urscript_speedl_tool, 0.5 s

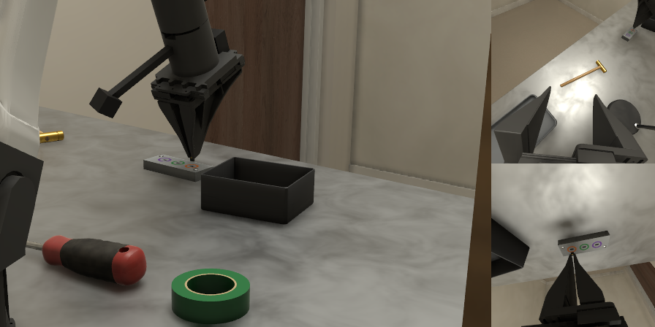R -60 256 949, 22 92 32, -80 -1 60, 4. L -417 173 1182, 76 65 6, -2 12 -99, 75. Camera 291, 0 28 96, 100 -2 0

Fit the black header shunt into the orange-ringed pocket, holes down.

speedl(in_tool([0.010, -0.001, 0.016, 0.01, 0.04, 0.00]), a=5) # right
rq_move(254) # right
speedl(in_tool([0.000, 0.000, 0.000, 0.00, 0.00, 0.00]), a=5) # left
rq_move(0) # left
